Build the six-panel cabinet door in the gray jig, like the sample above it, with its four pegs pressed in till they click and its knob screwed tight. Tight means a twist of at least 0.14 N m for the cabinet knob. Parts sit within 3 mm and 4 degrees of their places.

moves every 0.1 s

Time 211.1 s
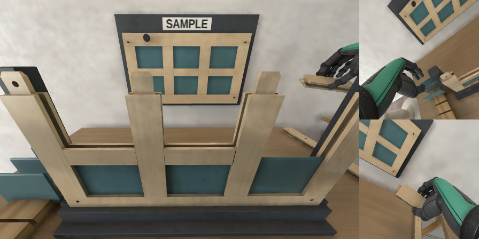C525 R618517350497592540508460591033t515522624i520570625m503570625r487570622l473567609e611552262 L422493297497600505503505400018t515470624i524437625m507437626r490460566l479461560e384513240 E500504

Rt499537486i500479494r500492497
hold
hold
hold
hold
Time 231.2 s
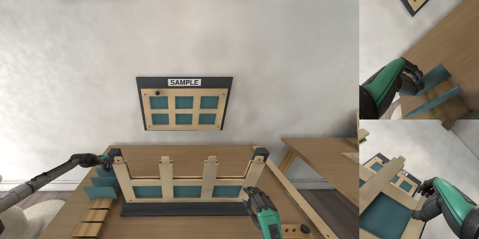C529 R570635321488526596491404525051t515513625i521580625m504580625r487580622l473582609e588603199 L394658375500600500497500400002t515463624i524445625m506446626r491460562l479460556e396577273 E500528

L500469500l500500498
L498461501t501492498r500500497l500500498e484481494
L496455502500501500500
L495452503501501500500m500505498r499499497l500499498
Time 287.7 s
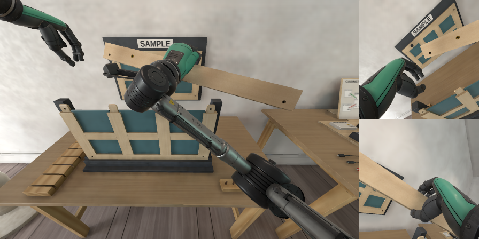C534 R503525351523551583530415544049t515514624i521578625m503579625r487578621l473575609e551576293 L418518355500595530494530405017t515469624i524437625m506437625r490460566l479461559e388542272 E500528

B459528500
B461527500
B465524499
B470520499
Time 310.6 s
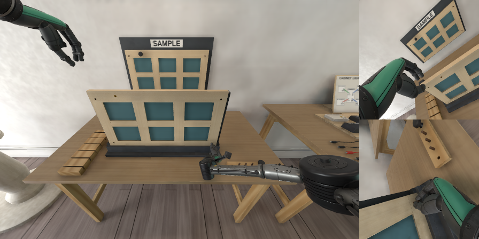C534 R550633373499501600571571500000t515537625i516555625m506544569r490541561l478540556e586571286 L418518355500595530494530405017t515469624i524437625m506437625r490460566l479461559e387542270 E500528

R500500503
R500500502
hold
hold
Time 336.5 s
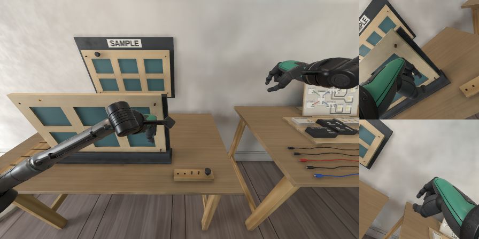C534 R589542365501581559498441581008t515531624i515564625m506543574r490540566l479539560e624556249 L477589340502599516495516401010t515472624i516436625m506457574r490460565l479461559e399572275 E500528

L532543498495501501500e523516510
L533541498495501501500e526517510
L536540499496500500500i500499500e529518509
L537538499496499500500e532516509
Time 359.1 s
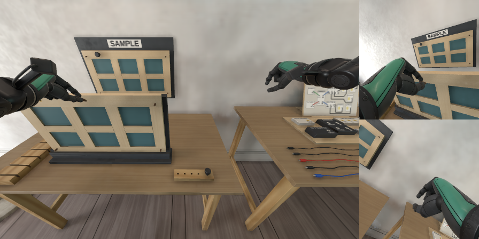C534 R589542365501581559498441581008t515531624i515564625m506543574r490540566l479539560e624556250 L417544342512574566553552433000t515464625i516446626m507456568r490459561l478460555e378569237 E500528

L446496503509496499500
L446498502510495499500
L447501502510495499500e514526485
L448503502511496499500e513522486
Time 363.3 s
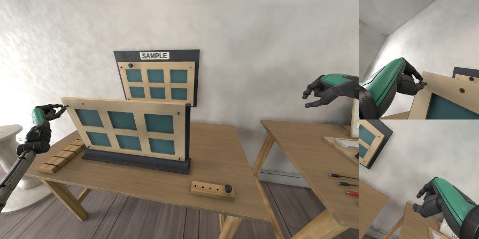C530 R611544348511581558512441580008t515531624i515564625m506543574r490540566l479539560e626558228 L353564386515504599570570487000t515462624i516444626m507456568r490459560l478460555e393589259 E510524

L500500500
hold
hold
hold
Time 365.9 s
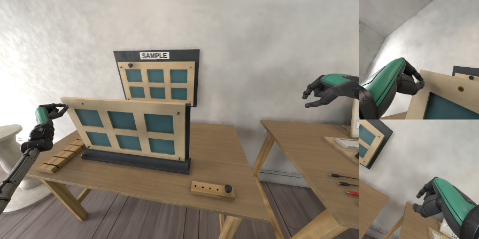C530 R611544348511581558512441580008t515531624i515564625m506543574r490540566l479539560e626558228 L354564389515505599569571486000t515460624i517448625m507456568r490459560l478460555e394588262 E510524

L500499501i500503499
hold
hold
hold
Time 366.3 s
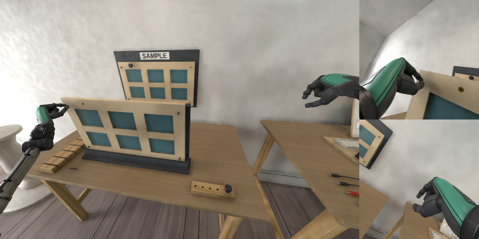C530 R611544348511581558512441580008t515531624i515564625m506543574r490540566l479539560e626558228 L354564390515505599569571486000t515461624i517449625m507456568r490459560l478460555e394588263 E510524

hold
Ll501500500
hold
hold
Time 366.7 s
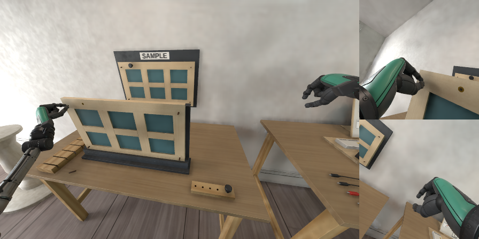C530 R611544348511581558512441580008t515531624i515564625m506543574r490540566l479539560e626558228 L354564390515505599569571486000t515461624i517449625m507456568r490459561l479460555e394588263 E510524

hold
Rt500499500
Rt500493502i499508502
Rt500479502i499523502 L500499500
Rt500467500i499534499
Rt500466497i501532496
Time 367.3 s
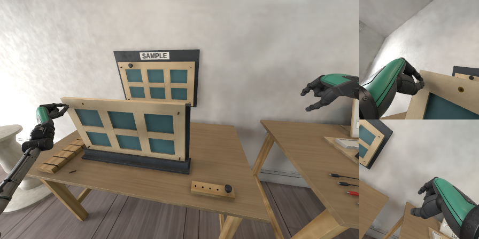C530 R611544348511581558512441580038t515511627i514586627m506543574r490540566l479539560e626558228 L354564390515505599569571486000t515461624i517449625m507456568r490459561l479460555e394588263 E510524

Rt500476496
hold
Rt500496499
hold
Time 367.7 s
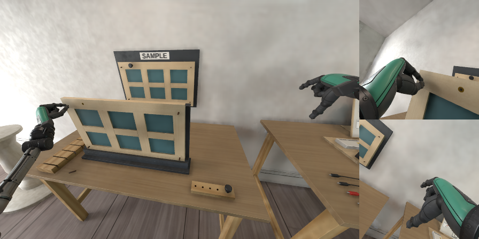C530 R611544348511581558512441580072t515488623i516605624m506543574r490540566l479539560e626558228 L354564390515505599569571486000t515461624i517449625m507456568r490459561l479460555e394588263 E510524

hold
hold
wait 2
L499500492
L499500484
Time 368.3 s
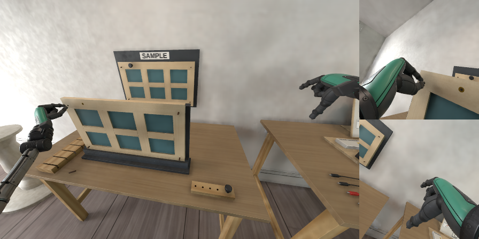C530 R611544348511581558512441580071t515488623i516605624m506543574r490540566l479539560e626558228 L354564387514505599569571486000t515461624i517449625m507456568r490459561l479460555e393589261 E510524

L504501477498501502500
L512502473495503504500
L525505475492505506500
L536507480490505508500
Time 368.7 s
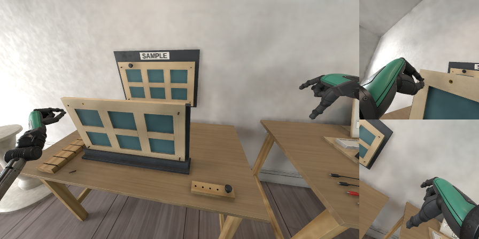C530 R611544348511581558512441580071t515488623i516605624m506543574r490540566l479539560e626558228 L362566377518515597563574477000t515461624i517449625m507456568r490459561l479460555e392592249 E510524

L541509483488506509500
L542509483488506510500
L542508483488506510500
L541508483487507509500
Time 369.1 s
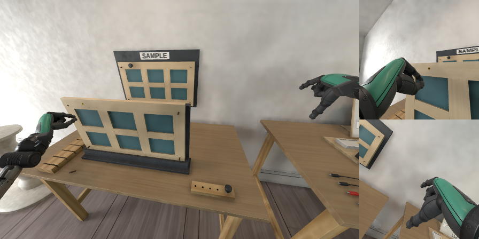C530 R611544348511581558512441580071t515488623i516605624m506543574r490540566l479539560e626558228 L379571369522535591550576459000t515461624i517449625m507456568r490459561l479460555e392595236 E510524

L541509483487507509500
L540509484488506509500
L530506488491505507500
L519504493494503504500
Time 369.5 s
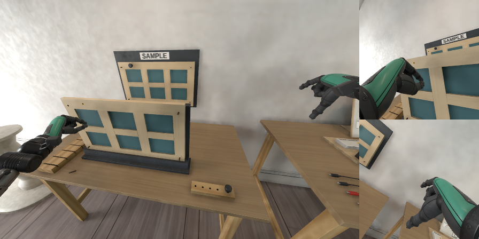C530 R611544348511581558512441580071t515488623i516605624m506543574r490540566l479539560e626558228 L394574363523551583538573444000t515461624i517449625m507456568r490459561l479460555e390592229 E510524

L509502497497502502500
hold
hold
hold
hold
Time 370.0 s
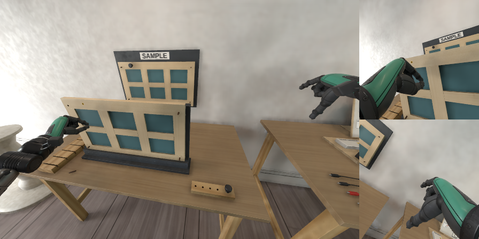C530 R611544348511581558512441580071t515488623i516605624m506543574r490540566l479539560e626558228 L395575362524553581537573442000t515461624i517449625m507456568r490459561l479460555e390591228 E510524

hold
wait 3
B500503500
B499508500
B499513500
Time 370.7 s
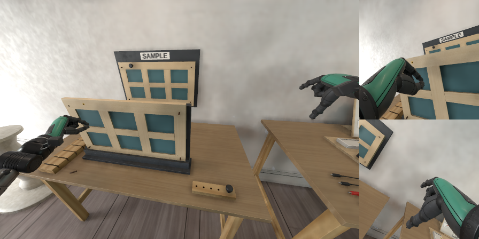C530 R611544348511581558512441580071t515488623i516605624m506543574r490540566l479539560e626558228 L395575362524553581536573442000t515461624i517449625m507456568r490459561l479460555e389591228 E510524

B499517500
B498522500
B498527500
B498531499
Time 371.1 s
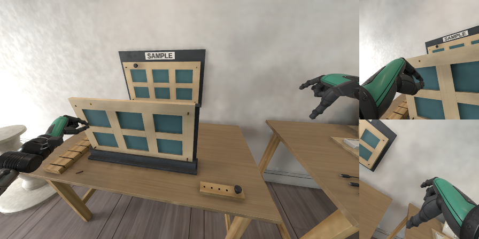C530 R611544348511581558512441580071t515488623i516605624m506543574r490540566l479539560e627558228 L395575362524553581536573442000t515461624i517449625m507456568r490459561l479460555e391591228 E510524

B497535499
B496540500
B497544500
B497547500
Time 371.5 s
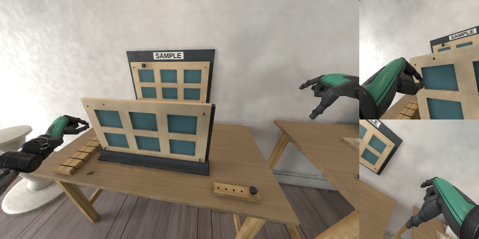C530 R611544348511581558512441580071t515488623i516605624m506543574r490540566l479539560e628558228 L395575362524553581537573442000t515461624i517449625m507456568r490459561l479460555e392591228 E510524

B496549500
B495552500
B496554499
B496556499
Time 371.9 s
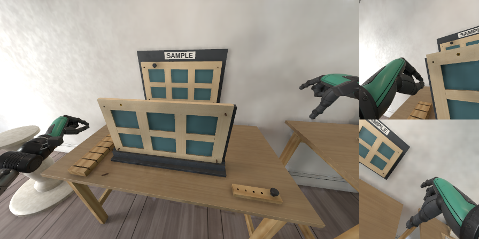C530 R611544348511581558512441580071t515488623i516605624m506543574r490540566l479539560e629558228 L395575362524553581537573442000t515461624i517449625m507456568r490459561l479460555e392591228 E510524

B495558500
B495559500
B496559499
B495559499
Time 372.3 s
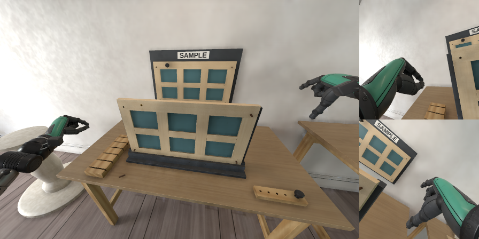C530 R611544348511581558512441580071t515488623i516605624m506543574r490540566l479539560e629558228 L395575362524553581537573442000t515461624i517449625m507456568r490459561l479460555e393591228 E510524

B495559500
B495559500
B496557500
L500500500 B496555500
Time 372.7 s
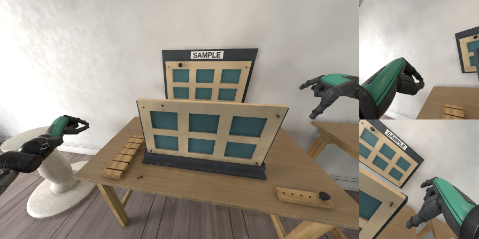C530 R611543348511581558512441580071t515488623i516605624m506543574r490540566l479539560e629558228 L395575362524553581537573442000t515461624i517449625m507456568r490459561l479460555e393591228 E510524

B496553500
B496551499
B496548499
B496545500
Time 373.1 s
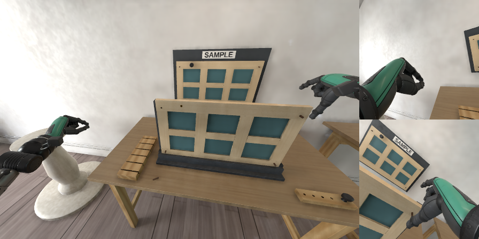C530 R611544348511581558512441580071t515488623i516605624m506543574r490540566l479539560e629558228 L395575362524553581537573442000t515461624i517449625m507456568r490459561l479460555e392591228 E510524

B497542500
B497538500
B497534500
B498529500
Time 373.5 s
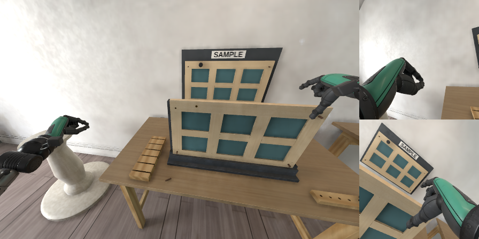C530 R611544348511581558512441580071t515488623i516605624m506543574r490540566l479539560e628558228 L395575362524553581537573442000t515461624i517449625m507456568r490459561l479460555e391591228 E510524

B498525499
B498520500
B499515500
B499510500
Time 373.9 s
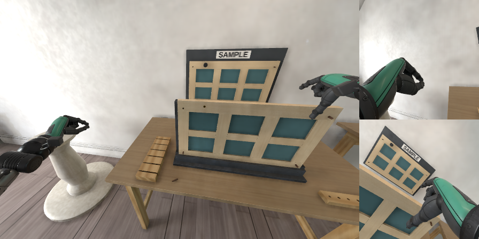C530 R611543348511581558512441580071t515488623i516605624m506543574r490540566l479539560e627558228 L395575362524553581537573442000t515461624i517449625m507456568r490459561l479460555e391591228 E510524

B499506500
hold
hold
hold
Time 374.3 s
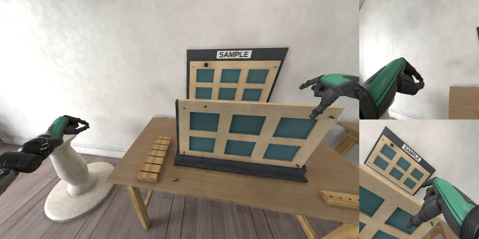C530 R611544348511581558512441580071t515488623i516605624m506543574r490540566l479539560e626558228 L395575362524553581537573442000t515461624i517449625m507456568r490459561l479460555e389591228 E510524

hold
hold
hold
hold
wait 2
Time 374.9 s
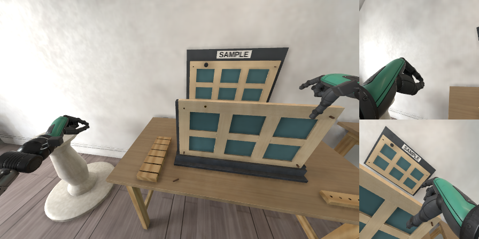C530 R611544348511581558512441580071t515488623i516605624m506543574r490540566l479539560e626558228 L395575362524553581537573442000t515461624i517449625m507456568r490459561l479460555e389591228 E510524

hold
R491507500498499501500t500507502i499491502
R482515499497497502500t500513502i499485502
R472524500495495503500t500515500i500483496
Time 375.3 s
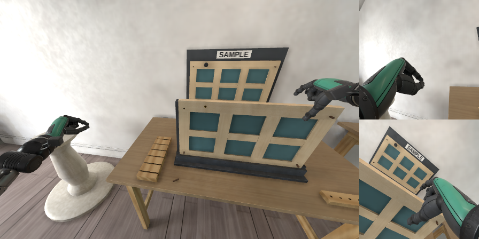C530 R606548348508583556511444582056t515497625i515593625m506543574r490540566l479539560e626559228 L395575362524553581537573442000t515461624i517449625m507456568r490459561l479460555e389591228 E510524

R465529501494493504500t500511497i500488491
R462532501493493504500t500508492i501490484
R462533501493493504500t500510486i501490487
R462532501493493504500t501510485i502490492
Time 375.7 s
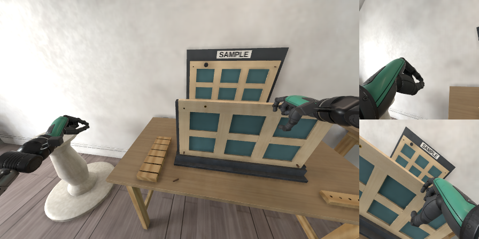C530 R589563348497588547505453588033t515512614i516577609m506543574r490540566l479539560e624564232 L395575362524553581537573442000t515461624i517449625m507456568r490459561l479460555e390591228 E510524

R462532501493493505500t501511490i501490498
R462532501493493505500t501512495i500495499
R462532501494493504500t501510499i500495500
R462532501494493504500t500502499i500496500
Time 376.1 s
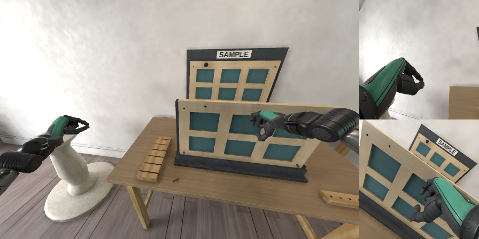C530 R572577348487592537498462592016t517525607i517569608m506543574r490540566l479539560e619571238 L395575362524553581537573442000t515461624i517449625m507456568r490459561l479460555e390591228 E510524

R462533501493493505500t500499500
R463532501493493505500t500499500
R463532501493493504500t501503500
R462532501494493504500t500501499i500499499e486513514
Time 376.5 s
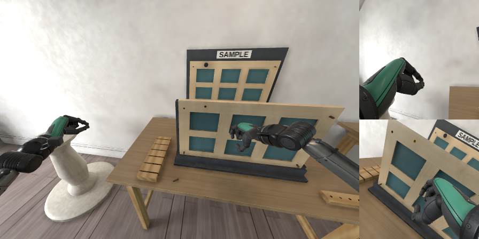C530 R555592348477594525490472595015t517525607i517566608m506543574r490540566l479539560e613578244 L395575362524553581537573442000t515461624i517449625m507456568r490459561l479460555e390591228 E510524

R462533502494494504500t500502499i500497499m500500498r500500498l500501498
R462532502494494504500t500501500i500499500m499500500r500501500l500501500
R462532501493493505500t500502500i500498500m500500499r500500499l500500499
R462532501493493505500i500502500m500500501r500500501l500500501
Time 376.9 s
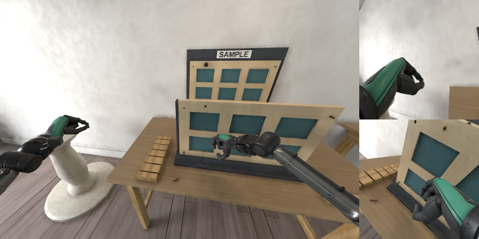C530 R538606349469594513482481597012t517527606i518565607m506543573r490540565l479539559e606585250 L395575362524553581537573442000t515461624i517449625m507456568r490459561l479460555e390591228 E510524

R462532501494493504500i500502500
R462532501494493504500
R462533501494494504500
R462533502494494505500
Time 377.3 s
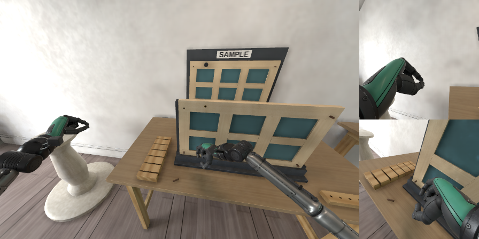C530 R521621349462593500473489596013t517527606i518567607m506543574r490540566l479539560e595591256 L395575362524553581537573442000t515461624i517449625m507456568r490459561l479460555e389591228 E510524

R462532502494493505500
R462532501493493504500
R463532501494494504500
R466531502495494504500
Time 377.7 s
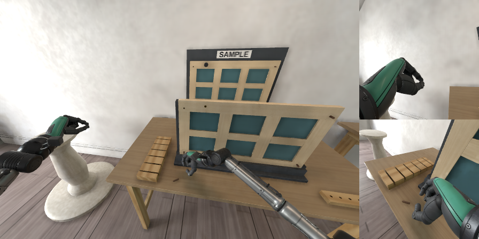C530 R504635349457589487464496593013t517527606i518567607m506543574r490540566l479539560e583594262 L395575362524553581537573442000t515461624i517449625m507456568r490459561l479460555e390591228 E510524

R470530502495495503500
R478529501496497503500
R485528501498498502500
R493522500
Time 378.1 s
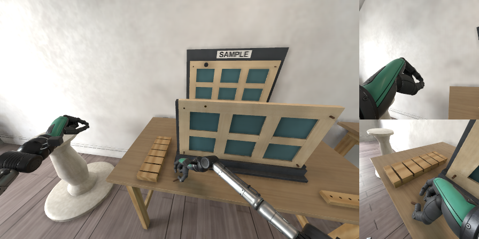C530 R495648349454587479459500591013t517527606i518567607m506543574r490540566l479539560e571596265 L395575362524553581537573442000t515461624i517449625m507456568r490459561l479460555e390591228 E510524

R498514500
R500507500
hold
R500500500500500500500
hold
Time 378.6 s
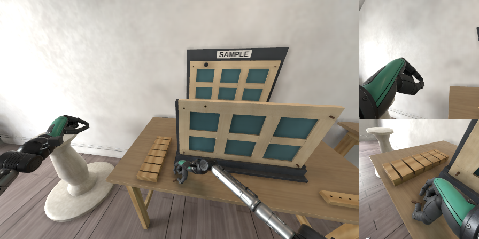C530 R495651349455587480459500591013t517527606i518567607m506543574r490540566l479539560e569597265 L395575362524553581537573442000t515461624i517449625m507456568r490459561l479460555e390591228 E510524

hold
R501504500t501502500i500498500
R502509500
R502512500m500500498r500500497l500500498
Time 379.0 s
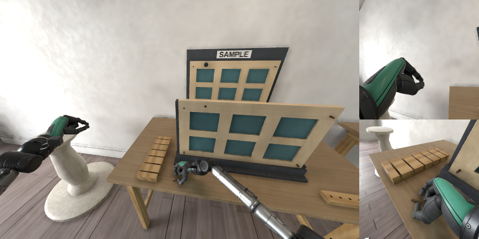C530 R495653349454587480459500591010t518529606i518565607m506543574r490540566l478539560e568597265 L395575362524553581537573442000t515461624i517449625m507456568r490459561l479460555e389591228 E510524

R502512500t500499500m500500501r500499500l501500500
R501508500t500501499i500498499m500500499r500500499l501500499
Rt500501500i500499500m500500501r500500502l500500501
Ri500498500r500501500
Rt500500501i500500501r500500501
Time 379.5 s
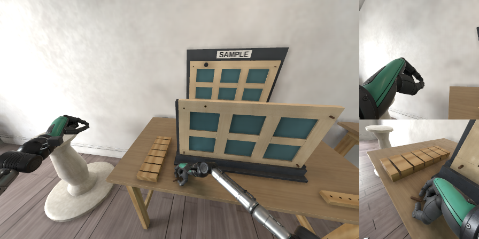C530 R496656349455587480459500591009t518530606i518564608m506543574r490540566l478539560e567598265 L395575362524553581537573442000t515461624i517449625m507456568r490459561l479460555e389591228 E510524

hold
R500500500
hold
R500501500
hold
R500501500
R500501500
